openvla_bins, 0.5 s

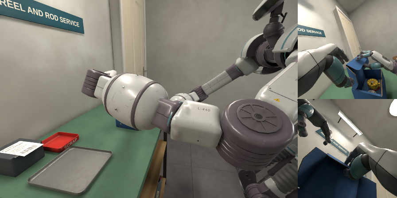R -105 -46 916, -92 -1 38, -9 -96 -25, 18, tips 22 44 152, 30 82 157, 5 83 158. L -153 -41 753, 13 50 86, 23 82 -52, 70, tips 21 -13 153, 30 -103 154, 6 -103 154. Base. Camera 1211, -1 -96 -27

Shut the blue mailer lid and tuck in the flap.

129 130 128 128 128 128 48 128 124 129 128 130 126 128 130 127 128 128 128 128 128 128 150 128 128 128 128 128 128 128 128 128 128 128 128
